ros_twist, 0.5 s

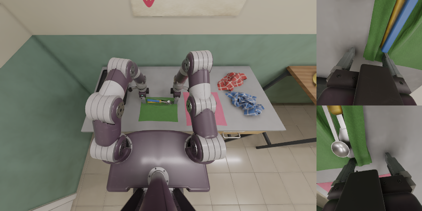R 478 -139 814, 1 0 -100, 100 -1 1, 92. L 479 117 814, 0 0 -100, -100 0 0, 83. Base. Head 0 62. Camera 7 0 1564, 47 0 -88, 0 -100 0

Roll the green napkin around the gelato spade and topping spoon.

right_twist: {linear: {x: -0.028, y: -0.003, z: 0.069}, angular: {x: 0.00, y: 0.01, z: 0.00}}
right_gripper: {position: 0.060}
left_twist: {linear: {x: -0.013, y: -0.021, z: 0.063}, angular: {x: 0.00, y: 0.00, z: 0.00}}
left_gripper: {position: 0.060}
cmd_vel: {linear: {x: 0.000, y: 0.000}, angular: {z: 0.000}}
head: {pan: 0.00, tilt: 0.00}
